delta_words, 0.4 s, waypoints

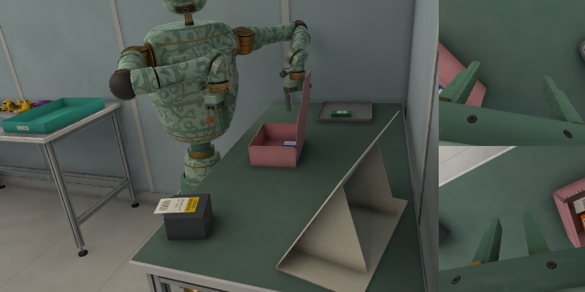R -35 404 1159, -1 100 -1, 55 1 83, 30. L 287 478 1526, -1 100 -1, 93 1 37, 82. Base. Camera 595, -4 38 92, 99 12 0

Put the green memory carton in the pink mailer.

R tipaway 0 L right 82 up 2 away 75 cw 22 B500500500
